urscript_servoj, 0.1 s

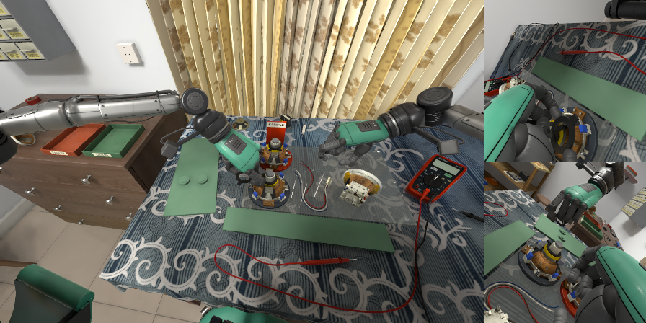R joints 89 38 -84 70 139 -73 -86, 543 -75 106, -9 33 -94, -26 90 34, 22, tips 17 21 106, 17 73 108, 6 44 74, -10 40 66, -22 39 59. L joints 105 62 -102 114 117 -57 -70, 439 130 99, 16 -3 -99, 30 95 2, 25, tips 16 -19 107, 16 -74 107, 6 -45 64, -10 -42 58, -22 -41 53. Torso joints 181. Base. Head 18 36. Camera 171 27 474, 63 25 -73, 30 -95 -6
servoj([1.5499, 0.6664, -1.4700, 1.2276, 2.4178, -1.2796, -1.4991]) # right
rq_move(197) # right
set_thumb([0.017, 0.021, 0.106]) # right
set_index([0.017, 0.073, 0.108]) # right
set_middle([0.006, 0.044, 0.074]) # right
set_ring([-0.010, 0.040, 0.066]) # right
set_little([-0.022, 0.039, 0.059]) # right
servoj([1.8371, 1.0900, -1.7770, 1.9916, 2.0507, -0.9875, -1.2236]) # left
rq_move(189) # left
set_thumb([0.016, -0.019, 0.107]) # left
set_index([0.016, -0.074, 0.107]) # left
set_middle([0.006, -0.045, 0.064]) # left
set_ring([-0.010, -0.042, 0.058]) # left
set_little([-0.022, -0.041, 0.053]) # left
set_torso([0.181])
set_base([0.000, 0.000, 0.0000])
set_head([0.3149, 0.6274])

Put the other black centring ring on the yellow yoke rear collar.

servoj([1.5521, 0.6677, -1.4695, 1.2304, 2.4175, -1.2794, -1.4968]) # right
rq_move(196) # right
set_index([0.016, 0.073, 0.108]) # right
set_middle([0.006, 0.043, 0.074]) # right
set_little([-0.021, 0.039, 0.059]) # right
servoj([1.8883, 1.0970, -1.8161, 2.0485, 1.9434, -0.8795, -0.9904]) # left
rq_move(230) # left
set_thumb([0.016, -0.022, 0.106]) # left
set_index([0.017, -0.071, 0.106]) # left
set_ring([-0.010, -0.041, 0.058]) # left
set_little([-0.021, -0.041, 0.053]) # left
set_torso([0.180])
